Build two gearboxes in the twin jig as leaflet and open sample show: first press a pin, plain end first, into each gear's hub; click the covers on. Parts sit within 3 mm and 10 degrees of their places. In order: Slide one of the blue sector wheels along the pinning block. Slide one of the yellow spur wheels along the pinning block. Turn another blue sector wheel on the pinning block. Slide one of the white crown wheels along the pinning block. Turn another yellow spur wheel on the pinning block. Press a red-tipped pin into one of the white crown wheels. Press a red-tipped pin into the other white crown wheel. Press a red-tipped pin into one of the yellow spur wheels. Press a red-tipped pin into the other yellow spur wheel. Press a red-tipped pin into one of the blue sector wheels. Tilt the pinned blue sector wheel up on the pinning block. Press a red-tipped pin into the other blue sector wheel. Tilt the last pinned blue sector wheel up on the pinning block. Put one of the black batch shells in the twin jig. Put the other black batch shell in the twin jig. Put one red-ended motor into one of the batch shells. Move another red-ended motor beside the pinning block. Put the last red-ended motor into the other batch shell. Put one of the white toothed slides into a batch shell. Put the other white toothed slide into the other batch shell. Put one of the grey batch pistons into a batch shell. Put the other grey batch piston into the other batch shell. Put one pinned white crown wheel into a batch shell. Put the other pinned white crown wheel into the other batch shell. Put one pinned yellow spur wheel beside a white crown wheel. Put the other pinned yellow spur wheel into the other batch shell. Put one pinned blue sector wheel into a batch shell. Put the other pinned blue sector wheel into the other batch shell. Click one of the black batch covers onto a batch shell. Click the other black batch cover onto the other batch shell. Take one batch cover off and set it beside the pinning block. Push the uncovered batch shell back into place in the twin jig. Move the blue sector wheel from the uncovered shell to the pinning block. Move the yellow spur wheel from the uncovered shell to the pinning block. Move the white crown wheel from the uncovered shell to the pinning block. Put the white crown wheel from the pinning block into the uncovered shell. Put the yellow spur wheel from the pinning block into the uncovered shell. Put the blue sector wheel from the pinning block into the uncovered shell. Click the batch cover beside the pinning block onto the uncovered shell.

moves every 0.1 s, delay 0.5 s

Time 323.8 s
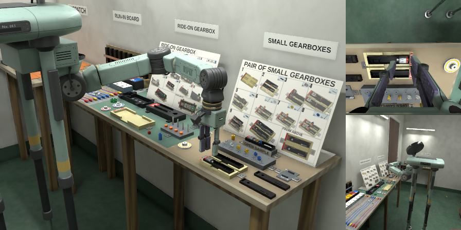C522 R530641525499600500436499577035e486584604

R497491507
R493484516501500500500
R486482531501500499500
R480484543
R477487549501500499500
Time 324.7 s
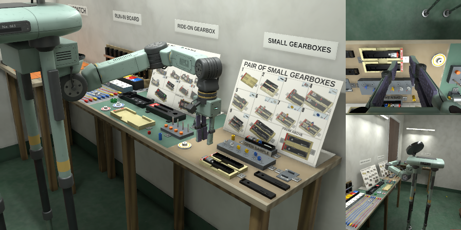C522 R524634537500600501436500577028e481580615

R473497546
R471499547501500500500e462506537
R471499547
R471499547502500500500
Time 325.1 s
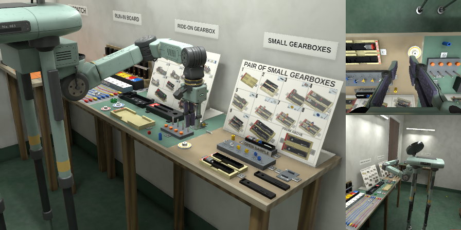C522 R514630557502600502437500577028e468577634

R471499547502500499500
R471499547
R471500547501501500500
R471500547501501500500e439495519
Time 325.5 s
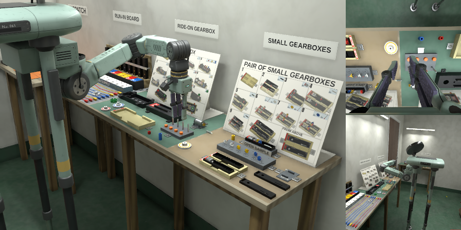C522 R502629576503600502437500577028e452579650

R472499546501500499500e437493514
R471498547
R472499546501500500500
R471500547e439504503
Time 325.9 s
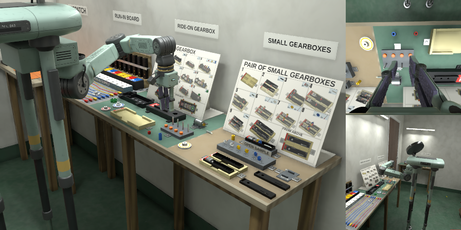C522 R490628596505600504437500578028e430582662

R470499548501500499500e436498496
R470498547502500499500e440501493
R471499547
R472499547501500500500e449505488
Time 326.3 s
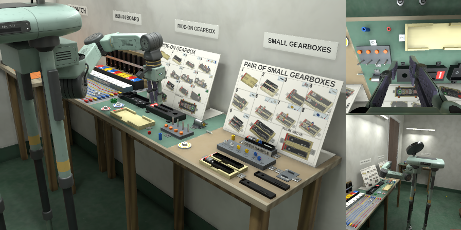C522 R478628616507600505437500578028e404583667

R472499546501500499500e451497483
R471499547502500499500e455502483
R471499547e462509485
R471500547501500499500
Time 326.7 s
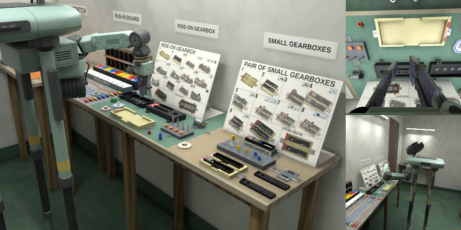C522 R466627635508599506437500578028e379585665

R471499547
R472499547501500499500
R475499547502500499500
R482501549
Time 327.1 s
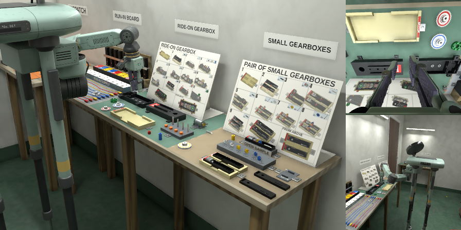C522 R454627655509599507437500578028e360587658

R491503552502500500500
R503505553
R512505552501501499500
R516505549502500499500
